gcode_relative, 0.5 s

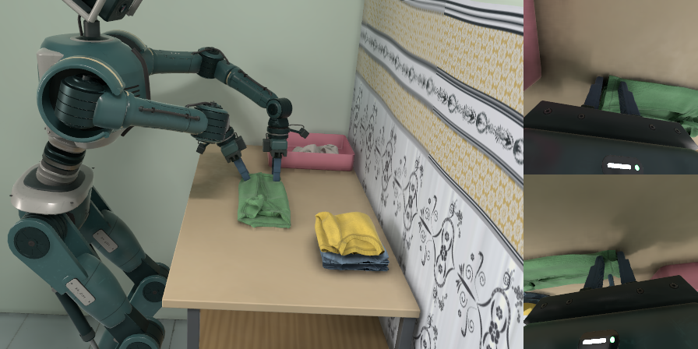R 424 198 17, 50 -3 -86, -2 100 -5, 25. L 518 203 15, 1 -12 -99, 2 -99 12, 29. Base. Camera 340 -1390 646, 8 93 -37, 100 -6 6

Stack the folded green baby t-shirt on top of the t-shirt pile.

T1 G91 G1 X-0.4 Y-4.6 Z0.4 A-0.2 B-0.2 C0.0 S10.0
T2 G91 G1 X0.1 Y-4.5 Z0.0 A0.0 B-0.1 C0.0 S9.9
